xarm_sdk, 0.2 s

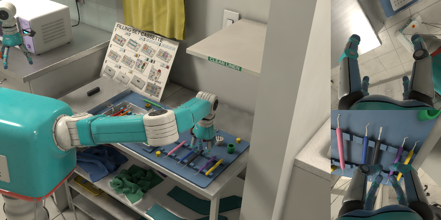R 312 -633 826, 1 1 -100, -74 -67 -1, 23, tips 0 -18 123, 19 0 123, 0 19 123, -19 0 123. L 410 249 1010, 0 0 -100, 0 -100 0, 126, tips 0 73 123, 73 0 123, 0 -73 123, -73 0 123. Base. Camera -861 -921 1789, 78 29 -55, 35 -94 0
right.set_servo_cartesian([311.8, -633.1, 825.8, -179.5, 0.1, -48.0])
right.set_gripper_position(158)
right.move_thumb(0.0, -18.1, 123.4)
right.move_index(18.7, 0.0, 122.9)
right.move_middle(0.0, 18.7, 122.6)
right.move_ring(-18.6, 0.0, 122.8)
left.set_servo_cartesian([409.9, 248.8, 1010.2, 180.0, 0.0, 0.0])
left.set_gripper_position(850)
left.move_thumb(0.0, 72.7, 123.1)
left.move_index(72.8, 0.0, 123.1)
left.move_middle(0.0, -72.8, 123.1)
left.move_ring(-72.8, 0.0, 123.1)
base.move(0.0, 0.0, 0.0)

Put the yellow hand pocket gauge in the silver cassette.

right.set_servo_cartesian([296.7, -671.0, 819.6, -179.6, 0.1, -59.0])
right.set_gripper_position(161)
right.move_index(18.8, 0.0, 122.8)
right.move_middle(0.0, 18.8, 122.6)
right.move_ring(-18.7, 0.0, 122.8)
left.set_servo_cartesian([409.9, 249.0, 1010.1, 180.0, 0.0, 0.1])
